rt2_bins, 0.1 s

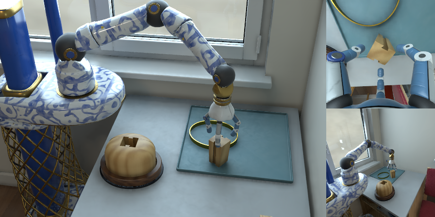R 618 -82 129, 0 0 -100, 83 -56 0, 81, tips 0 -48 146, 42 24 146, -41 24 146. Base. Camera 663 -1321 1112, -16 80 -57, 98 18 -2

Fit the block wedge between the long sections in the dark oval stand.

0 128 128 124 128 128 128 128 128 131 128 124 126 127 133 126 127 128 128 128
